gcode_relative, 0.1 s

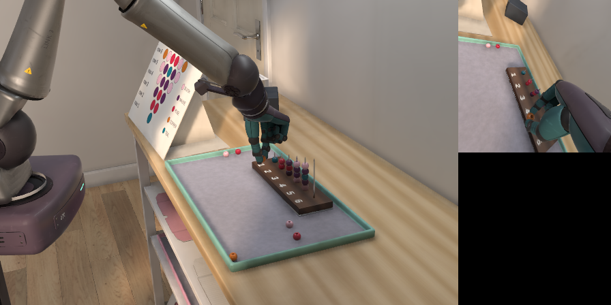R 521 205 116, 0 0 -100, 47 88 0, 4, tips 15 33 124, 16 59 126, 7 45 63, -10 42 56, -22 42 51. Camera 521 -921 598, -6 92 -39, 100 4 -5

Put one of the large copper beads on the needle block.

G91 G1 X21.9 Y-6.2 Z6.4 A-0.1 B0.1 C-0.4 S0.0
